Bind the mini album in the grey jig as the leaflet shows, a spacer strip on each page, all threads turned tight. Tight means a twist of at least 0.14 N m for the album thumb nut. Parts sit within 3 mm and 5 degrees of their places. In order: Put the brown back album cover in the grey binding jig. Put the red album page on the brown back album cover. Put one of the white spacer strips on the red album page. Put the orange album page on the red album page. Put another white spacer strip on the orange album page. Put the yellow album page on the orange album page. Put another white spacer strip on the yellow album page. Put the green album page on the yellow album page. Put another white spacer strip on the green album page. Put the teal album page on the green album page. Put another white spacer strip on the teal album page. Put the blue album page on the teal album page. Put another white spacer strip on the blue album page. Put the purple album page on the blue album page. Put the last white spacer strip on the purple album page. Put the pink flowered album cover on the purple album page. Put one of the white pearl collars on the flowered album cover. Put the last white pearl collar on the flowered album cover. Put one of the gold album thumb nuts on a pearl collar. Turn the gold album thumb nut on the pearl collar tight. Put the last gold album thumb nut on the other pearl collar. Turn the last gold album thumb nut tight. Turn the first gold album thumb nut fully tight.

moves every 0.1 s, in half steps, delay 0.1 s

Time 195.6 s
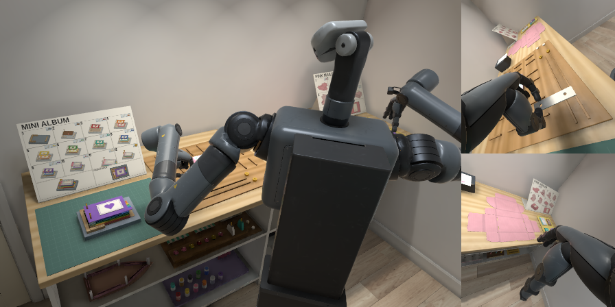C532 R662631525500600499521501598096t517487622i529606623m506607625r482607621e694612424 L462692503500600501427500431006t517470608i525440610m506456564r486458557e467650403

L406498451
L405500452
L405500452
L405498452
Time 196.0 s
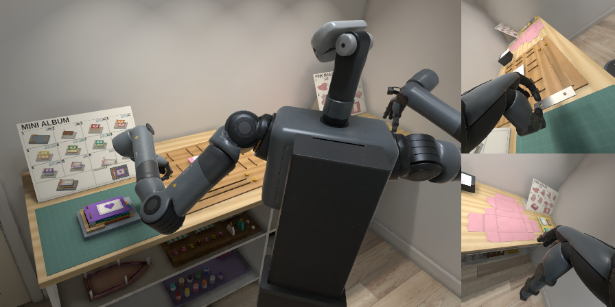C532 R662631525500600499521501598096t517487622i529606623m506607625r482607621e694612424 L441692492500600500427500431006t517470608i525440610m506456564r486458557e465646401

L405498452
L405498452500502500500
L405498452
L405498452
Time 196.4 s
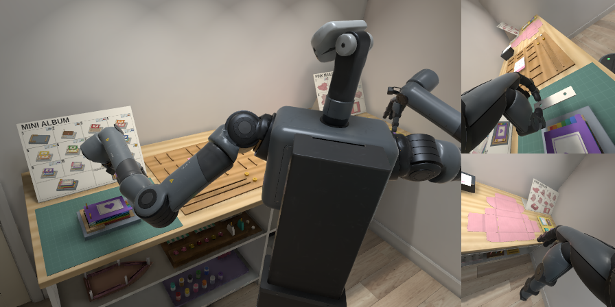C532 R662631525500600499521501598096t517487622i529606623m506607625r482607621e694612424 L420692481500600500427500432006t517470608i525440610m506456564r486458557e460642403

L406500453
L406500453
L419500459
L434500466
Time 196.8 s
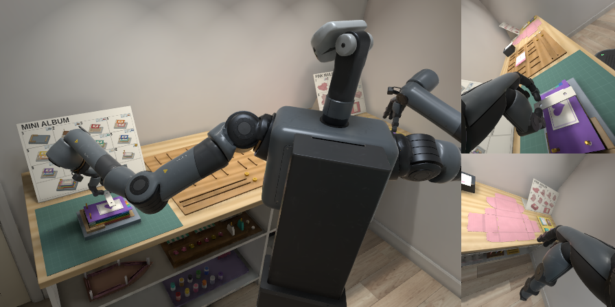C532 R662631525500600499521501598096t517487622i529606623m506607625r482607621e694612424 L399692470501600500427501432006t517470608i525440610m506456564r486458557e453636411

L454500476499500502500
L469500485
L484500492
hold
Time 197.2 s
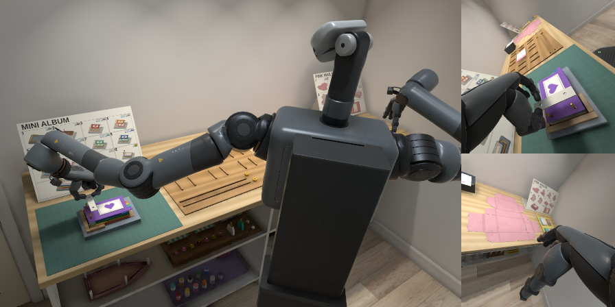C532 R661631525500600499521501598096t517487622i529606623m506607625r482607621e694612424 L388692464500600500427500432006t517470608i525440610m506456564r486458557e448631419

hold
hold
L498504499
L495510497500502500500
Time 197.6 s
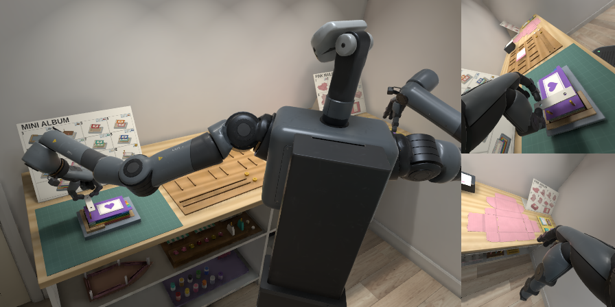C532 R662631525500600499521501598096t517487622i529606623m506607625r482607621e694612424 L387692463500600500427500432006t517470608i525440610m506456564r486458557e448631419

L493518496
L493520496
L495516497
L498508499
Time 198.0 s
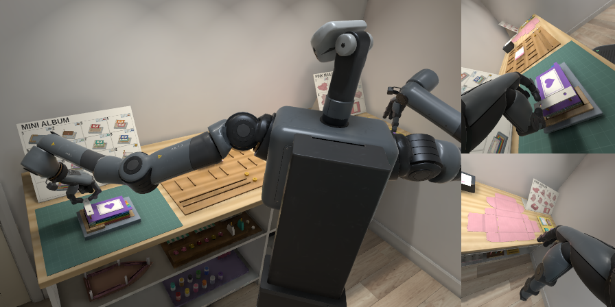C532 R661631525500600499521501598096t517487622i529606623m506607625r482607621e694612424 L386695462500600500426500433006t517470608i525440610m506456564r486458557e447631422

L502504501
L502504501
L499504502
hold
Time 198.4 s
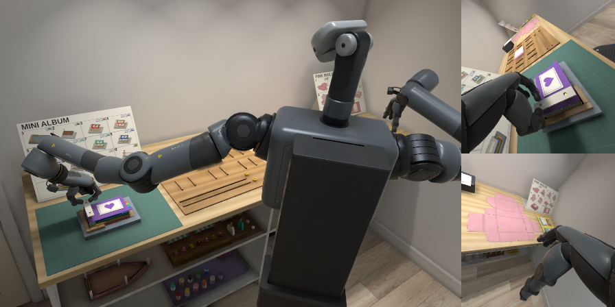C532 R662631525500600499521501598096t517487622i529606623m506607625r482607621e694612424 L386697463500600500426500433006t517470608i525440610m506456564r486458557e447632423

L498502499
L499502497
L501500498
L503502499
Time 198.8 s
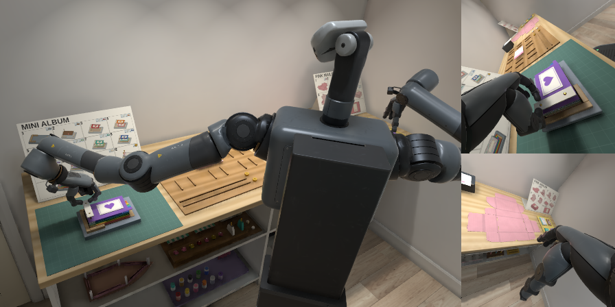C532 R662631525500600499521501598096t517487622i529606623m506607625r482607621e694612424 L386697462500600500426500433006t517470608i525440610m506456564r486458557e447632424

L502504501
L500508500
hold
hold
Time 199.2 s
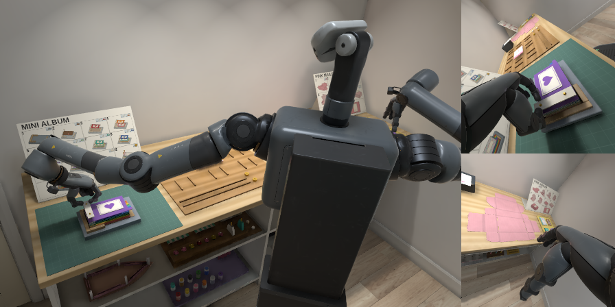C532 R662631525500600499521501598096t517487622i529606623m506607625r482607621e694612424 L386698462500600499426500433006t517470608i525440610m506456564r486458557e447632424

hold
L500510500
L500520500
L500520500
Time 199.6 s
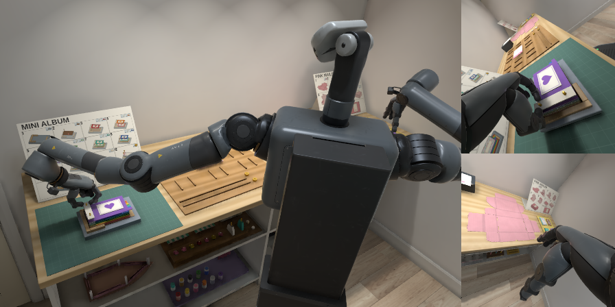C532 R662631525500600499521501598096t517487622i529606623m506607625r482607621e694612424 L386700462500600499426500433006t517470608i525440610m506456564r486458557e447632424

L499514502t501495498i500505497m500499499
L500508500t500498499i500502499m500499500
Lt500501500i500499500m500501500
Lt500502500i500498500m500501501
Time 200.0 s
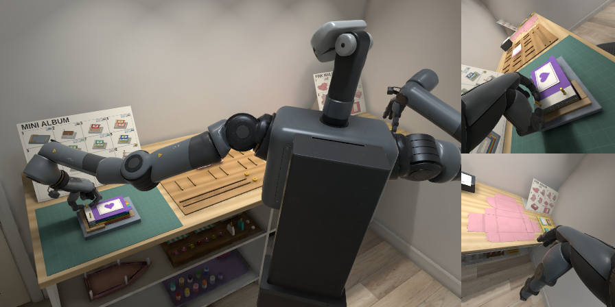C532 R662631525500600499521501598096t517487622i529606623m506607625r482607621e694612424 L386702462500600499426500433006t517470608i525440609m506455564r486458557e447633427

Lt500503500i500497500
Lt500505500i501494500m500500504r500501503
Lt500502500m500500506r500502506
Lm500501507r500502506
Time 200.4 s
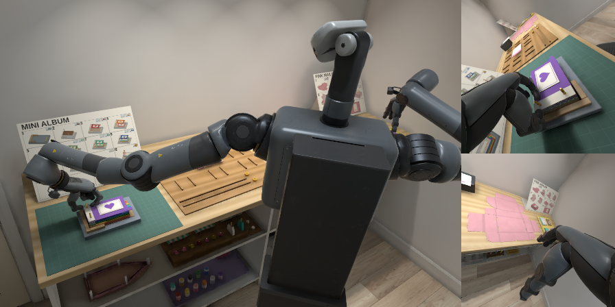C532 R661631525500600499521501598096t517487622i529606623m506607625r482607621e694612424 L386703462500600499426500433012t517474608i526435609m506456566r487458558e447633426

Lm500500506r500501506
Lm500500504r500500504
Lm500499503r500500503
hold
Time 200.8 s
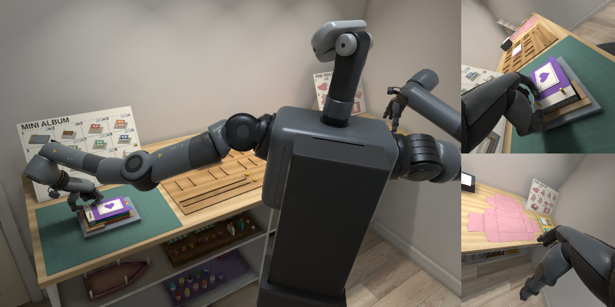C532 R662631525500600499521501598096t517487622i529606623m506607625r482607621e694612424 L386702462500600499426500433012t517474608i526433609m506456574r487460566e447633426

Lr500500501
L500498500
L500490500
L500478500
L500462500
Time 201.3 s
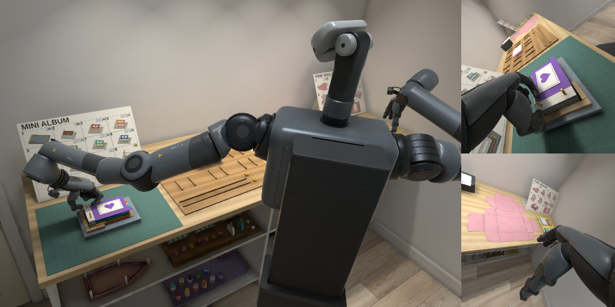C532 R661631525500600499521501598096t517487622i529606623m506607625r482607621e694612424 L386701463500600499426500433013t517474608i526433609m506456575r487460566e447633426

L501452498
L501456498
L502464501
L502480501
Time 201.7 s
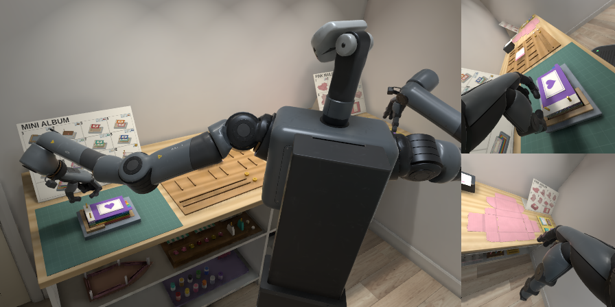C532 R662631525500600499521501598096t517487622i529606623m506607625r482607621e694612424 L386692462500600499426499433013t517474608i526433609m506456575r487460566e447631421

hold
hold
hold
Lt500501501i500499502m500500501
Lt500506508i501491510m500499512
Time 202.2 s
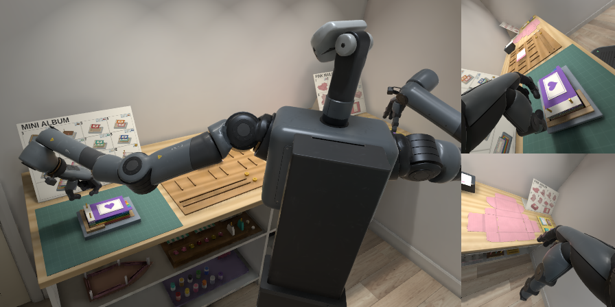C532 R661631525500600499521501598096t517487622i529606623m506607625r482607621e694612424 L386690462500600500426500433013t517474608i526433610m506456575r487460566e447630420

Lt499520514i502476515m500485534
Lt500531513i503469511m500463545
Lt500532506i502474504m500443535
Lm500458517
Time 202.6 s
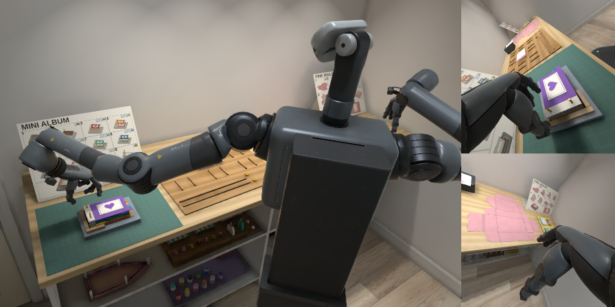C532 R662631525500600499521501598096t517487622i529606623m506607625r482607621e694612424 L386690463500600500426500433063t516498623i528404625m506433617r487460566e447630420

Li501493499m500474502
Lm500488499
hold
hold
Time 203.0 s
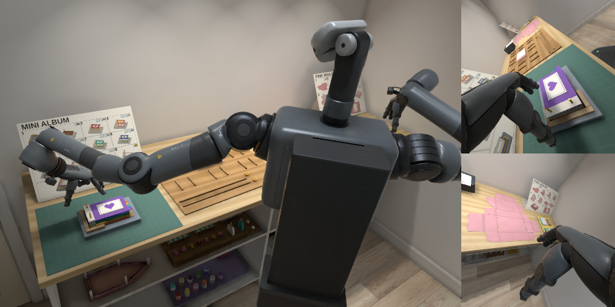C532 R662631525500600499521501598096t517487622i529606623m506607625r482607621e694612424 L386690463500600500426500433096t517513622i529395624m506395625r487460566e447630420

L502500501t500497501i500501501m500502500
L513500510500490500500t500499500i500499500m500501500
L525502520500478500500m500499500
L541504533500472500500t500501500m500499500e528528447
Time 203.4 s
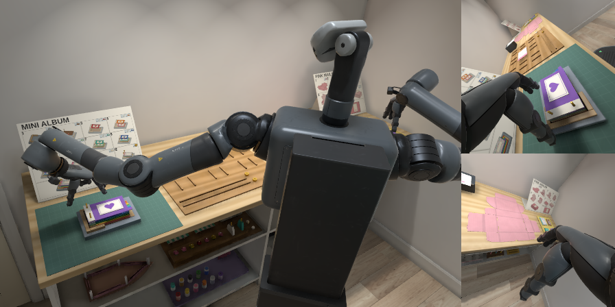C532 R661631526500600499521501598096t517487622i529606623m506607625r482607621e694612424 L388691464500600499430500429096t517511622i529396624m506395625r487460566e448632418

L557504545500472500500
L571506556501474498500
L579506566501474498500
L583508568501472498500
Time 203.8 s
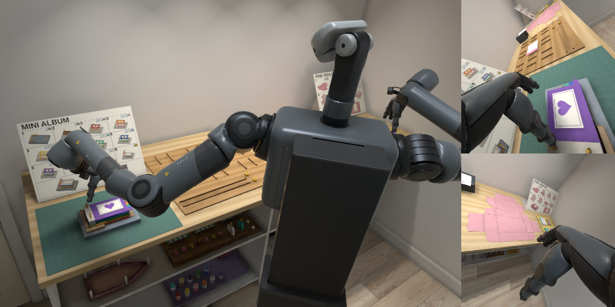C532 R662631525500600499521501598096t517487622i529606623m506607625r482607621e694612424 L401692475500600499446500416096t517512622i529395624m506394625r487460566e455639408

L583510568500472500500
L583510568502474501500
L583508568503474499500
L583510568501472498500
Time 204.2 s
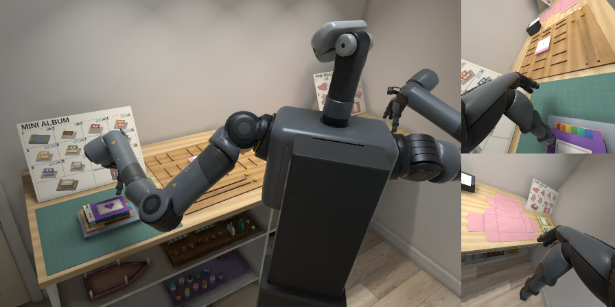C532 R662631525500600499521501598096t517487622i529606623m506607625r482607621e694612424 L422694493500600500467500406096t517512622i529395624m506394625r487460566e466647402

L581510567501472498500
L583510568500474500500
L583510568500474500500
L580510569502472501500e532542527
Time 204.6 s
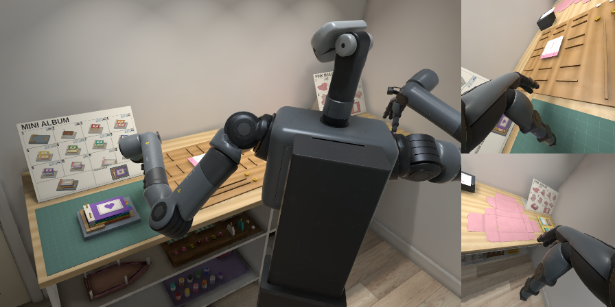C532 R662631525500600499521501598096t517487622i529606623m506607625r482607621e694612424 L440696508500600500487500401096t517512622i529395624m506394625r487460566e471654404

L580510569502472501500e536546537
L579510570501472498500e535546546
L575510573500472500500e534546554
L571510579502472501500e536544567
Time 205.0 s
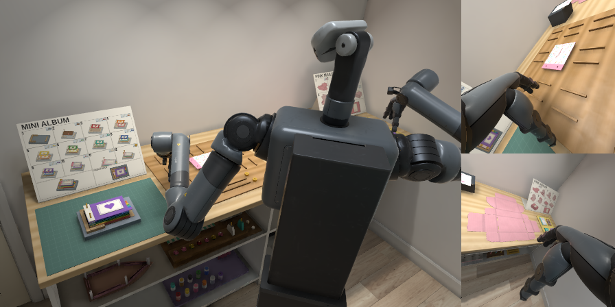C532 R662631525500600499521501598096t517487622i529606623m506607625r482607621e694612424 L457697524500600501507501400096t517512622i529395624m506394625r487460566e478664414

L566510583502472501500e537540577
L559510586500474500500e539536585
L555510589500474500500
L554510590500472500500
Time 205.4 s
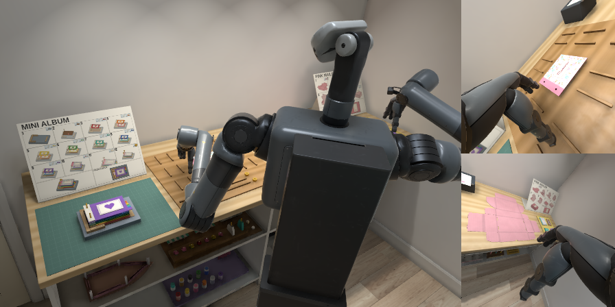C532 R662631525500600499521501598096t517487622i529606623m506607625r482607621e694612424 L471699543500600501527501404096t517512622i529395624m506394625r487460566e487672432

L554510590502472501500
L549508580502474501500
L540506565500474500500
L530506547500472500500
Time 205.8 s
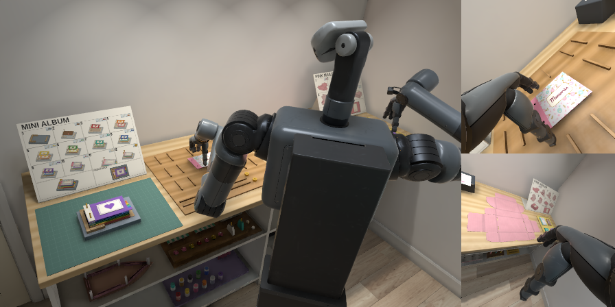C532 R662631526500600499521501598096t517487622i529606623m506607625r482607621e694612424 L480700560500600501544501410096t517512622i529395624m506394625r487460566e493674447

L520504532501474503500
L511502516502486501500
L502500504500496500500
hold
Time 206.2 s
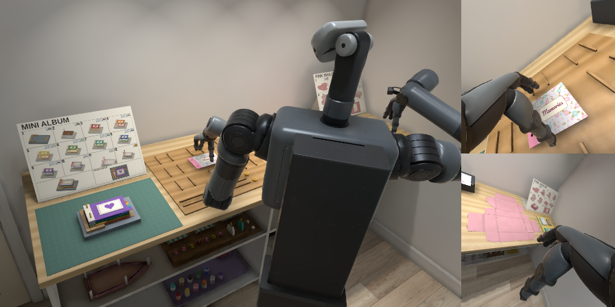C532 R662631526500600499521501598096t517487622i529606623m506607625r482607621e694612424 L484701566499600501557502418096t517512622i529395624m506394625r487460566e500674456

hold
hold
hold
L503510499500502500500
L504520498500504500500
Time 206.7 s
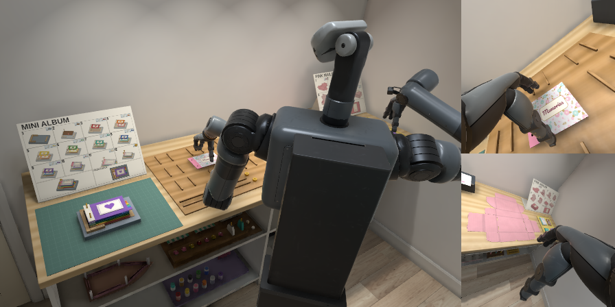C532 R662631525500600499521501598096t517487622i529606623m506607625r482607621e694612424 L484701566499600501557502418096t517512622i529395624m506394625r487460566e500674456

L504528498500506500500
L504532500
L503526499
L501516498
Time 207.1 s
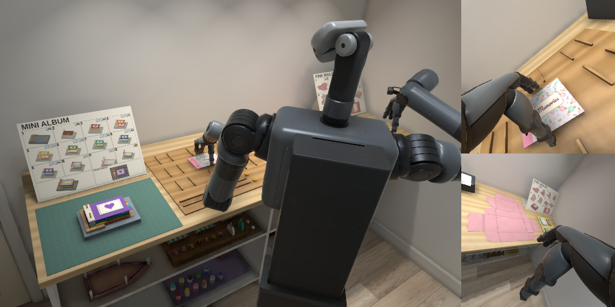C532 R662631525500600499521501598096t517487622i529606623m506607625r482607621e694612424 L485706565499600501554502416096t517512622i529395624m506394625r487460566e500674455

hold
hold
Lt500498501i500504501m500502500
Lt500496501m500505500
